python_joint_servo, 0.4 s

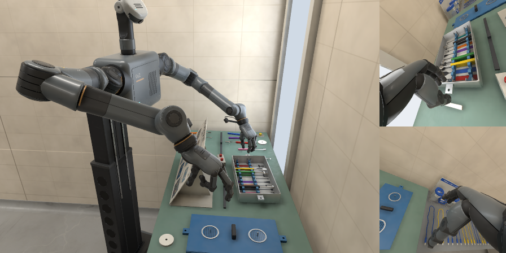R joints 48 108 -64 125 64 -40 55, 540 -396 348, 0 1 -100, 100 -9 0, 96, tips 17 -13 122, 29 106 123, 6 107 125, -13 40 66. L joints 11 67 -37 96 77 -32 -24, 525 359 88, 2 1 -100, -78 62 -1, 35, tips 16 -21 124, 26 -73 125, 6 -73 125, -13 -40 67. Torso joints 863. Base. Camera 720 -988 810, -34 85 -40, 93 37 -1
right.servo_j([0.833, 1.887, -1.119, 2.175, 1.123, -0.693, 0.963])
right.gripper.move(0.096)
right.move_thumb(0.017, -0.013, 0.122)
right.move_index(0.029, 0.106, 0.123)
right.move_middle(0.006, 0.107, 0.125)
right.move_ring(-0.013, 0.040, 0.066)
left.servo_j([0.188, 1.167, -0.654, 1.674, 1.347, -0.565, -0.425])
left.gripper.move(0.035)
left.move_thumb(0.016, -0.021, 0.124)
left.move_index(0.026, -0.073, 0.125)
left.move_middle(0.006, -0.073, 0.125)
left.move_ring(-0.013, -0.040, 0.067)
torso.move(0.863)
base.move(0.000, 0.000, 0.000)

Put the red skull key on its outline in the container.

right.move_index(0.029, 0.106, 0.124)
left.servo_j([-0.012, 1.149, -0.511, 1.676, 0.904, -0.507, 0.195])
left.gripper.move(0.036)
left.move_ring(-0.013, -0.040, 0.066)
base.move(0.000, 0.000, -0.001)
